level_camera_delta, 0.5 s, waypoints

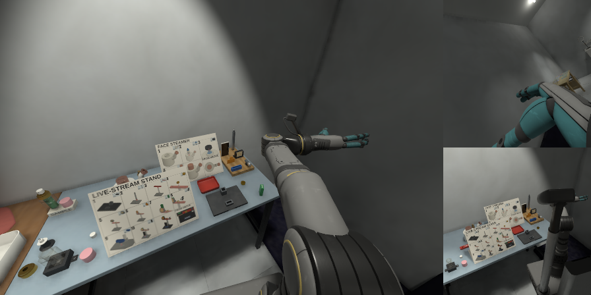R 365 206 394, 83 -1 56, 55 -16 -82, 81, tips 13 -10 103, 20 89 104, 5 90 105. Base. Head -12 33. Camera 1570, 0 54 84, 100 0 0

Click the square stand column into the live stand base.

R500500500 B640457553
